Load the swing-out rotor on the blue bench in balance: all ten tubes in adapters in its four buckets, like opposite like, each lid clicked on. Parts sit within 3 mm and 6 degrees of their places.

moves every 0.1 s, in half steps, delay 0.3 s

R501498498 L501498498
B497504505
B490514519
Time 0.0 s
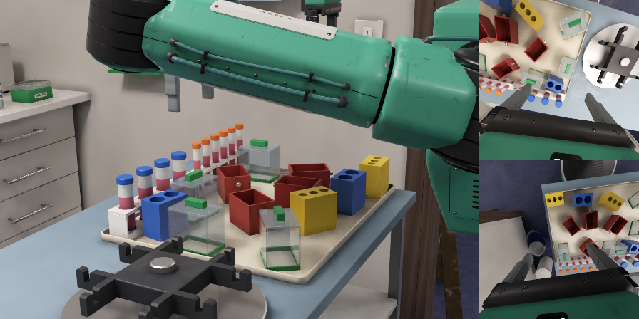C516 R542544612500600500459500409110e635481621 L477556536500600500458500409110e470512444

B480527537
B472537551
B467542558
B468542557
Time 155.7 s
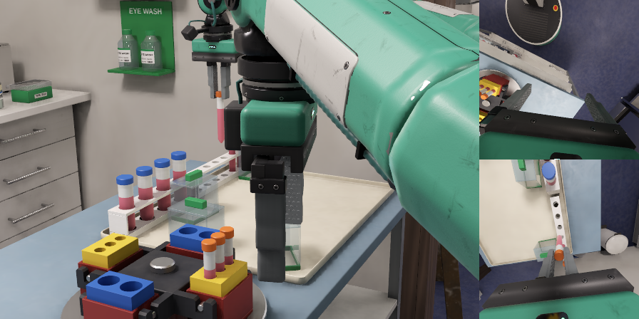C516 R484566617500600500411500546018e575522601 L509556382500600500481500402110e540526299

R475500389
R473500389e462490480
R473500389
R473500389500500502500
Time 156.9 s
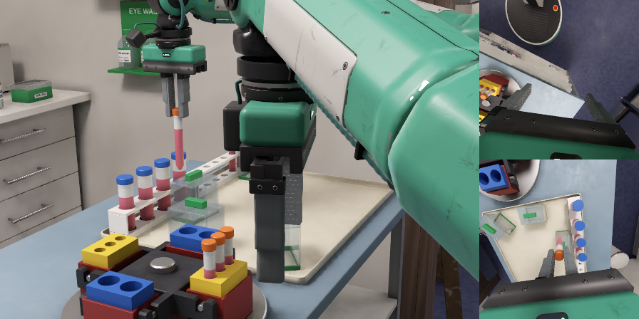C516 R467565548500600500412500547018e550517586 L509556382500600500481500402110e541526299

R474500391
R476500391
R476500391
R476502391e446494422
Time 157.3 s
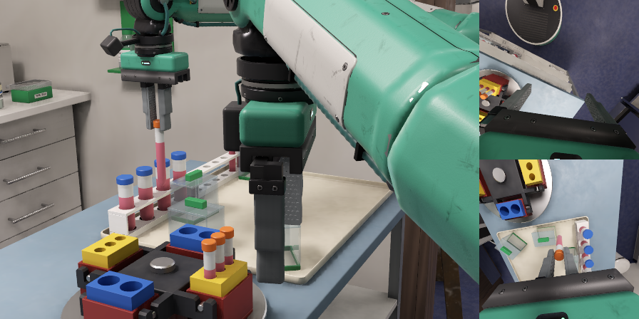C516 R461565525500600500412500547018e538516574 L509556382500600500481500402110e541526299

R476502391
R477502396
R483508422
R490514449
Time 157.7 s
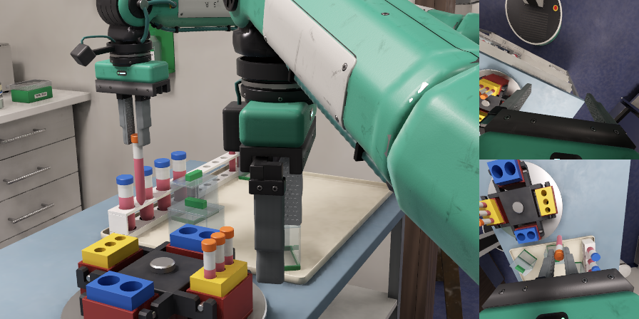C516 R456565502500600500412500547018e527515558 L509556382500600500481500402110e541526298

R496512476
R500504492
hold
R502498501
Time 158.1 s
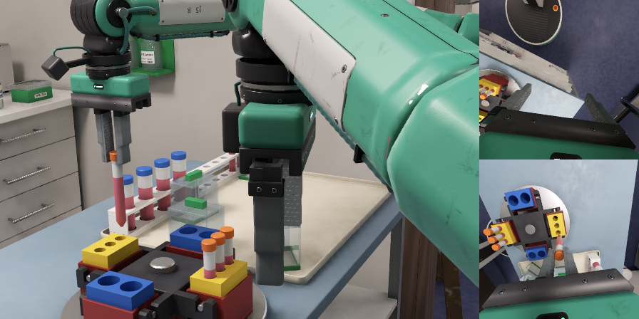C516 R452568487500600500412500547018e521516548 L508556382500600500481500402110e540526299

hold
hold
hold
hold
hold
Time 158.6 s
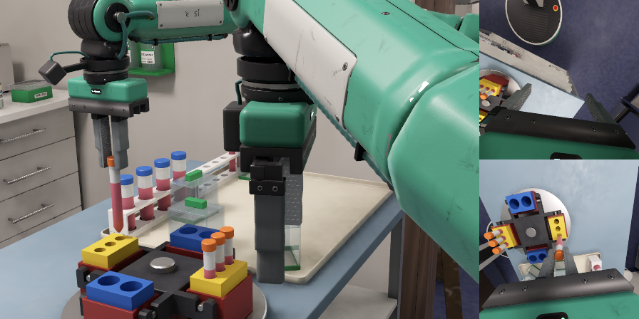C516 R452568486500600500412500547018e521516548 L509556382500600500481500402110e541526298

R505498503
R505498505
R503498505
hold
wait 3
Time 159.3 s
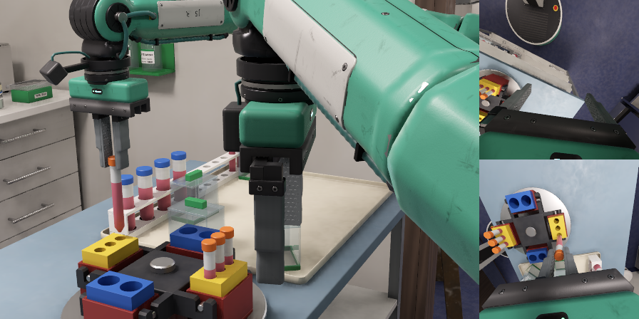C516 R452568487500600500412500547018e521516549 L509556382500600500481500402110e541526298

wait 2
R504504499
R503512497
R503522497
R502528500
R502536501
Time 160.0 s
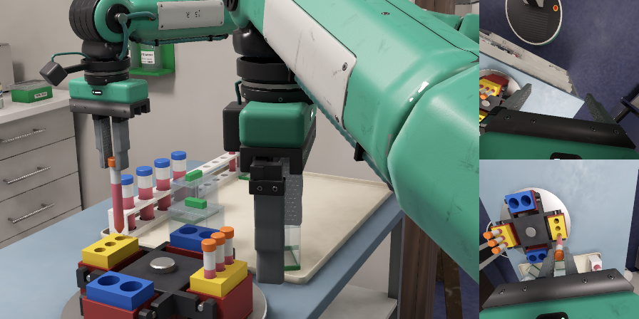C516 R452569486500600500412500547018e521517548 L509556382500600500481500402110e541526298

R502538501
R502540501
R502538501
R502538501
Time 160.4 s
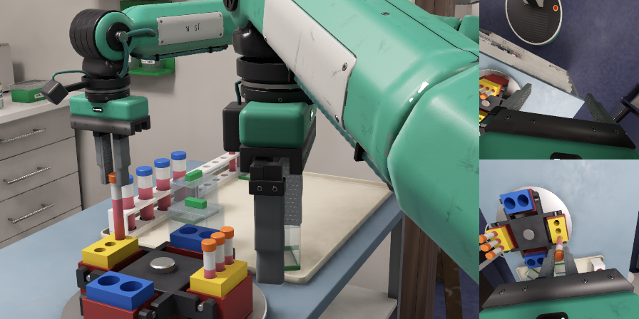C516 R452577486500600500412500547018e521521549 L509556382500600500481500402110e541526298

R502536501
R505532503
R503522503
R502510501
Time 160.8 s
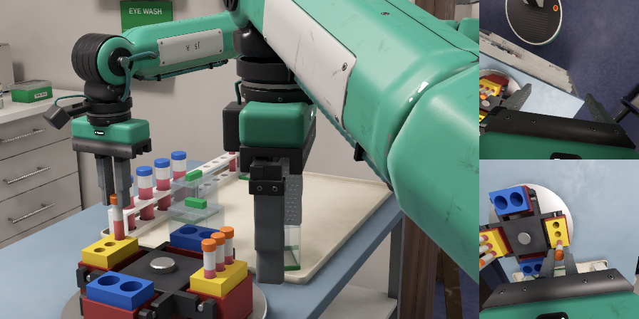C516 R452585486500600500412500547018e520525549 L509556382500600500481500402110e541526298

hold
hold
hold
R502502501500500500513
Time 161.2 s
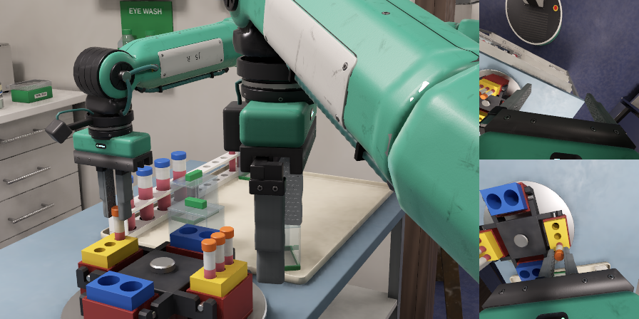C516 R452588486500600500412500547018e520526549 L509556382500600500481500402110e541526298

hold
hold
hold
hold
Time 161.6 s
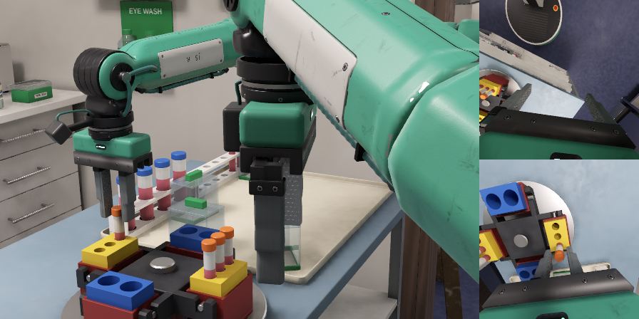C516 R452589486500600501412500547031e520527549 L508556382500600500481500402110e541526299

hold
hold
hold
R504470509
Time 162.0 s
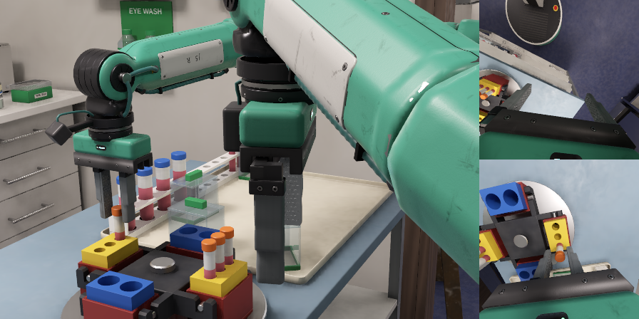C516 R452588486500600501412500547031e520527549 L509556382500600500481500402110e541526298

R509442520
R516430548
R522438573
R525458597e541478566
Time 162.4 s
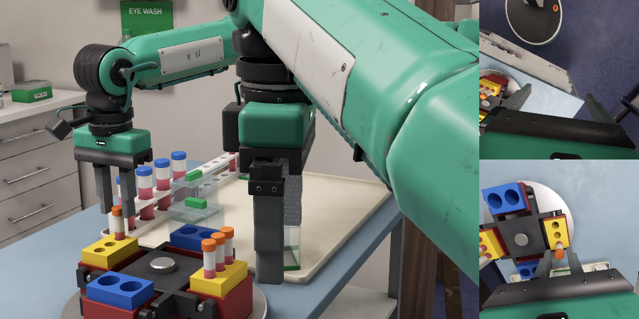C516 R452583488500600501412500547031e521524551 L508556382500600500481500402110e541526299

R529480604e548488573
R530496608
R530502606
R532506606
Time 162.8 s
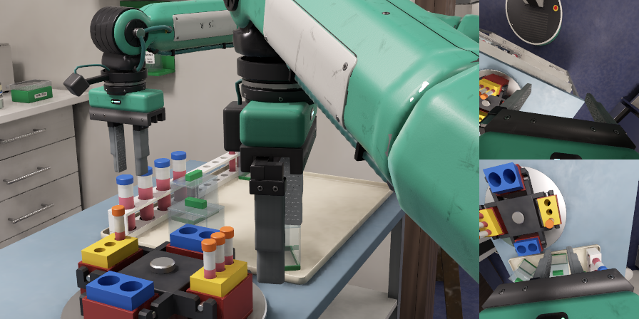C516 R457574506500600500412499547031e529519564 L509556382500600500481500402110e541526299

R532506607
R530506608
R530506608500500500503
R530506606e554504547
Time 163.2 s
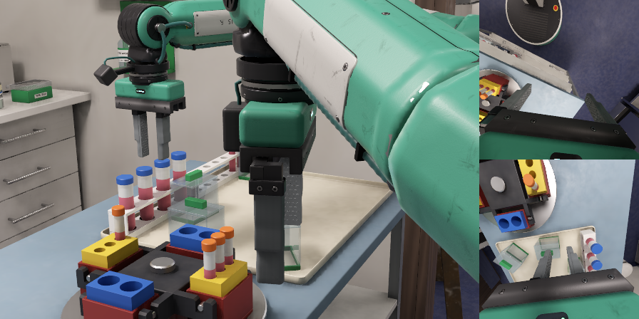C516 R463575528500600500411500547031e541521579 L509556382500600500481500402110e541526298

R532504606
R532502606
R532504606
R530506606
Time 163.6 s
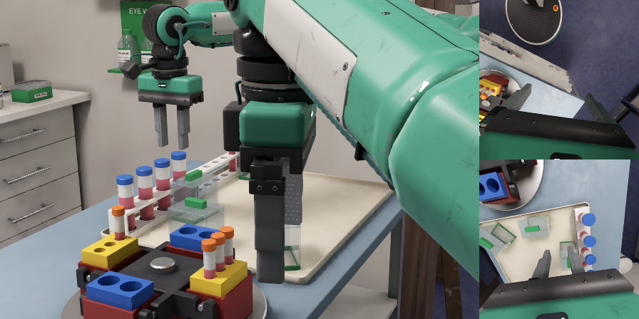C516 R469577550500600500411500546034e553522589 L509556382500600500481500402110e541526298

R530506606
R530504606
R532504606
R532504606e537502518
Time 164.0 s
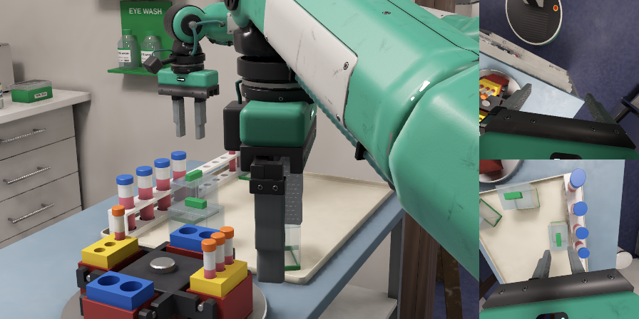C516 R475578575500600500411500547034e564525597 L509556382500600500481500402110e541526298

R531504604500500500500
R529504604
R531506604
R532506606
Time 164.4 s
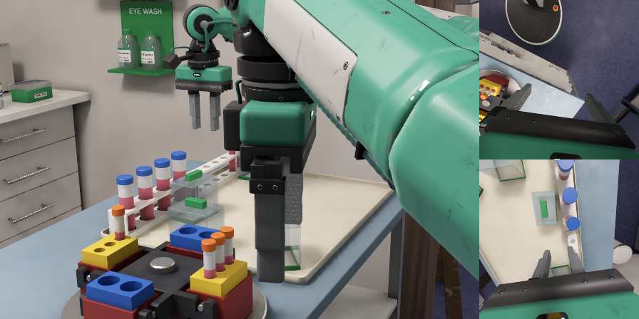C516 R480579594499600500411499546034e573526601 L509556382500600500481500402110e541526298

R532504606500500500500
R531504604
R528504598
R522512575
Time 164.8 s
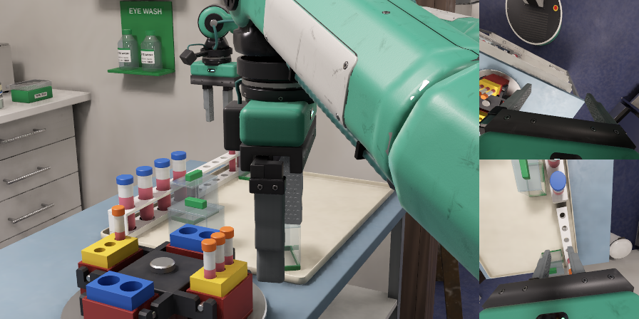C516 R486581617499600500411500546034e579528603 L509556382500600500481500402110e541526299

R516516548
R508512525
R504504509e491496498
hold
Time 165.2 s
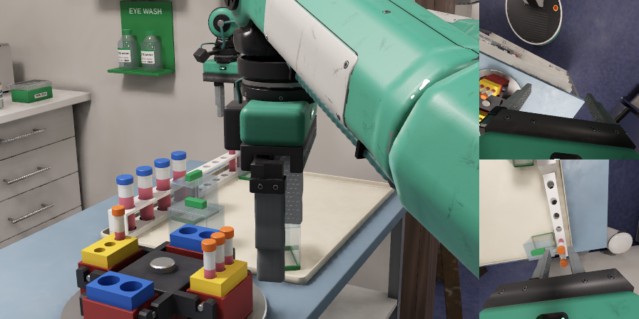C516 R491584633500600499411500546034e579530604 L509556382500600500481500402110e541526299

hold
hold
R502498500
hold
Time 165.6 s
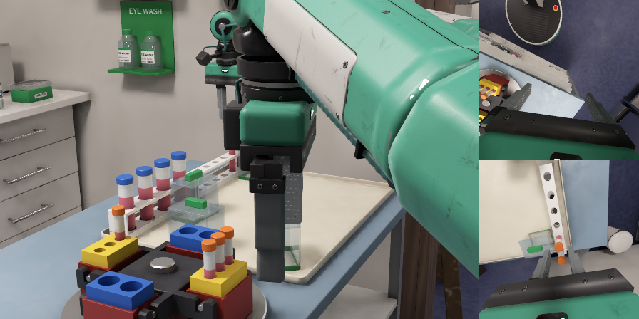C516 R491585635500600500411500546034e579529604 L509556382500600500481500402110e541526299

hold
hold
hold
R501496498
R501496496
R501496494
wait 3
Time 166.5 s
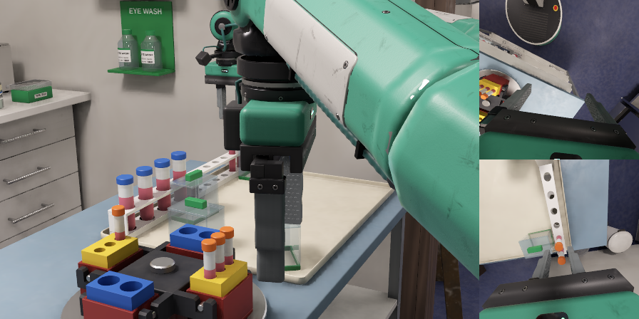C516 R491584634499600500411500546034e579529604 L509556382500600500481500402110e541526299

R502512500
R503526497500502500500
R503532497
R501526498
R502522500
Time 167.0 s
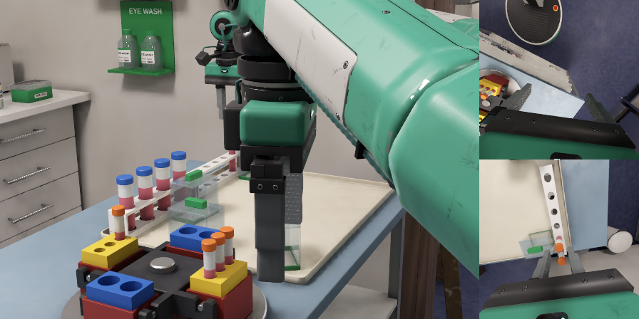C516 R491586634500600500412500547034e579530604 L509556382500600500481500402110e541526299

R502518500
R502512500
R501502498
hold
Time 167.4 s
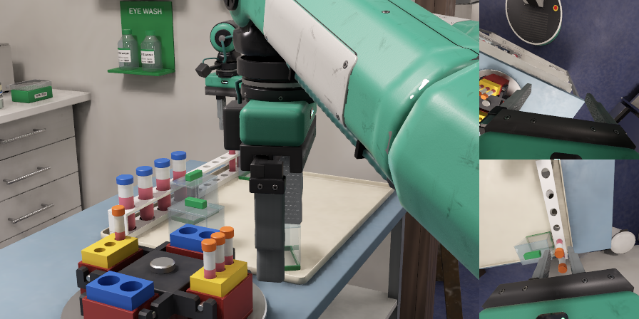C516 R491592634500600500412500547034e579532604 L509556382500600500481500402110e541526299

R503496497500500500466
hold
hold
hold
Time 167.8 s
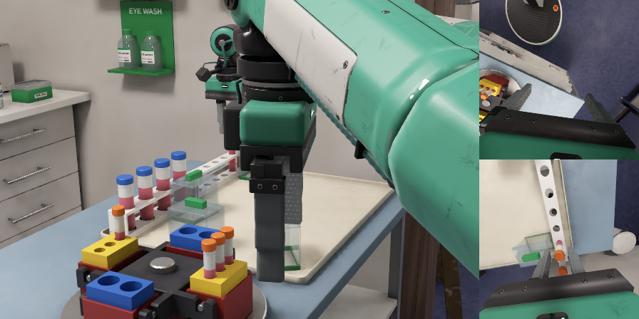C516 R491593634500600500412500547034e579532604 L509556382500600500481500402110e541526299

hold
hold
R502466500
R501434498
R501404496
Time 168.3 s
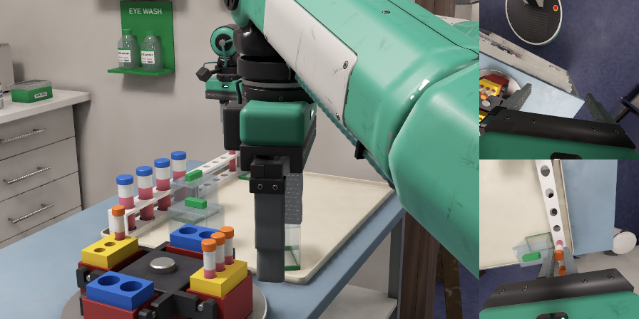C516 R491593634500600500412500547018e579532604 L509556382500600500481500402110e541526299

R500394492
R493396471
R487408446e486464491
R479432421e487468491
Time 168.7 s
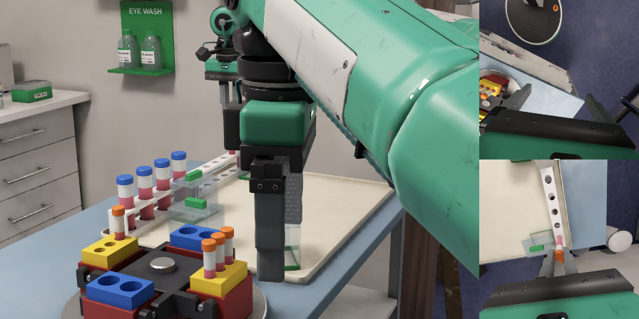C516 R491576634499600500412499547018e579527603 L509556382500600500481500402110e541526299

R475454405
R473472395
R472480392
R472482392
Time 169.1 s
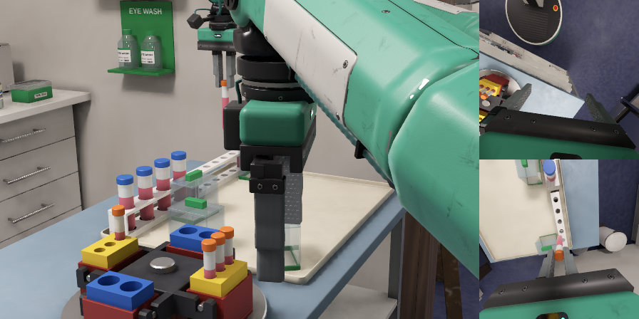C516 R487562619500600500412499547018e577521602 L509556382500600500481500402110e541526299

R472484392
R472484392
R474484391e459480477
R474484391e457478473
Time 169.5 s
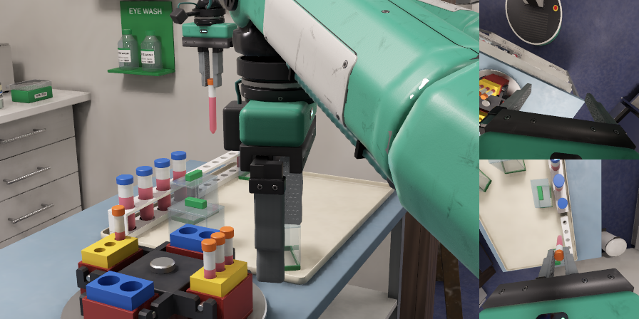C516 R481558596500600500412500547018e572519600 L509556382500600500481500402110e541526299

R472482392
R472484392
R472486392
R472484392
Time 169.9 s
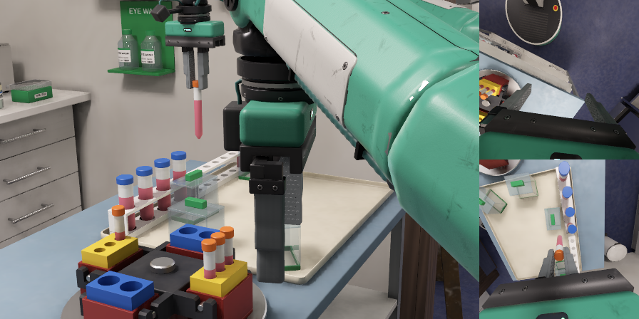C516 R475555574500600500412500547018e564516595 L509556382500600500481500402110e541526299

R472484392
R474484393
R474484393
R472484394e443482442
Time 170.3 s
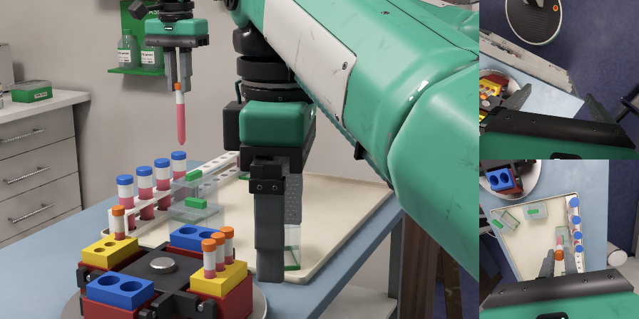C516 R468552551500600500412500547018e553513587 L509556382500600500481500402110e541526299

R472484394e443478435
R472484394
R474484393
R474484393
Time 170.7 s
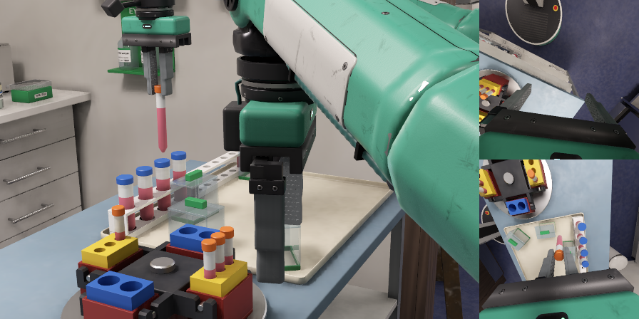C516 R462549529500600500412500547018e541509575 L509556382500600500481500402110e541526299

R474484393
R474488393
R475494395
R476514399
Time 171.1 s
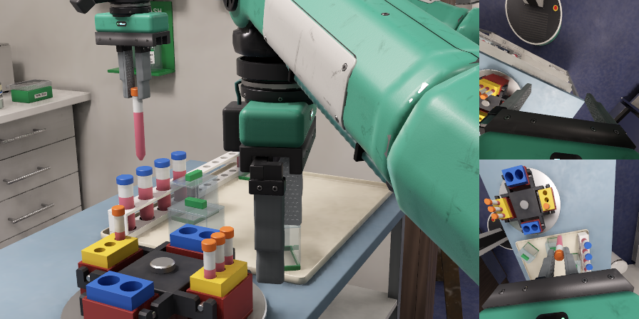C516 R456546506500600500412501547018e530506560 L509556382500600500481500402110e541526299

R478538411
R486570442
R493588473
R501584494
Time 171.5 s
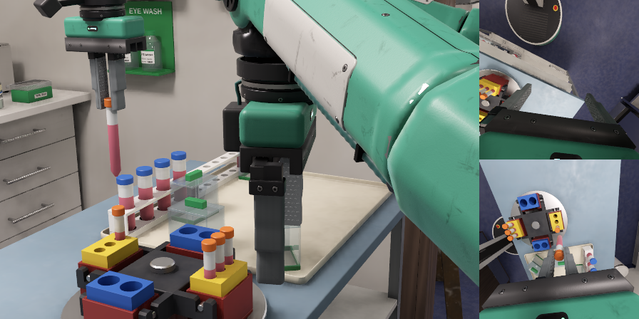C516 R450550485501600500412501547018e522507543 L509556382500600500481500402110e541526299

R502564501e494524501
R502534501e498512500
R504514501
hold
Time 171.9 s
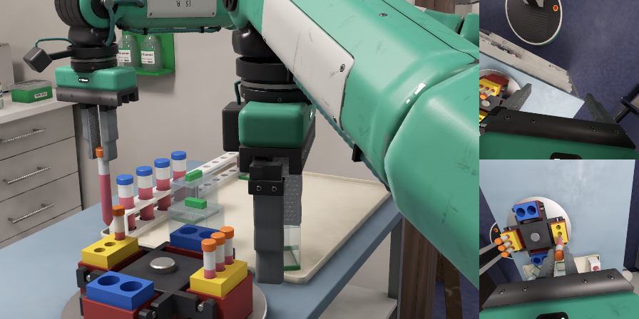C516 R449566481500600500412500547018e519515542 L508556382500600500481500402110e540526299

hold
hold
hold
hold
hold
